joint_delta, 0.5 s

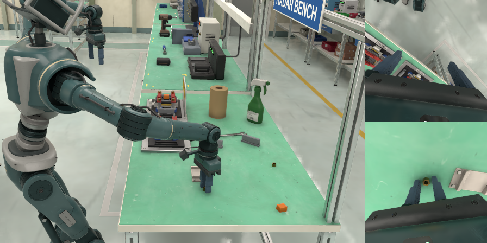R joints 71 75 -90 84 -93 71 -164, 424 -503 866, 0 0 -100, 12 99 0, 27. L joints -15 127 37 123 -51 84 -132, 328 256 1162, 0 0 -100, 0 100 0, 110. Torso joints 430. Base. Camera -308 -1458 1619, 50 77 -39, 84 -54 3

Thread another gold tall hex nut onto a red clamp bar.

R499500500500500499500475 B500500500
